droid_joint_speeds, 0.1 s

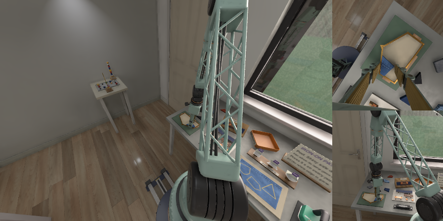R joints 45 43 130 -2 6 110, 435 -413 42, 0 0 -100, 44 -90 0, 57. Torso joints 173. Base. Camera 47 161 808, 59 -43 -68, -59 -80 0

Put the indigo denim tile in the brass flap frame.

[0.00, -0.05, 0.00, 0.01, 0.05, -0.01, 0.67, 0.000, 0.000, 0.000, 0.00]
